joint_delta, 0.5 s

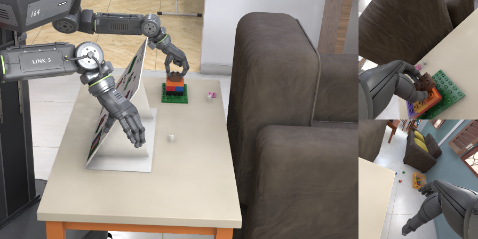R joints 54 58 -67 115 39 -68 59, 521 -227 241, 0 0 -100, 100 0 0, 81, tips 13 -10 103, 18 89 104, 3 90 105, -11 90 102, -24 88 86. L joints -35 18 39 112 31 -54 4, 272 499 86, 0 0 -100, -88 -48 0, 29, tips 13 -18 105, 20 -60 105, 5 -59 104, -8 -36 47, -18 -35 43. Torso joints 671. Base. Camera 1198 -1279 923, -40 80 -45, 88 47 5

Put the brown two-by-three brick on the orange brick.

R500500500500500500500500 L499502502504502496501484t501484497i498506499m499506499r500502504l500502504 B500500500
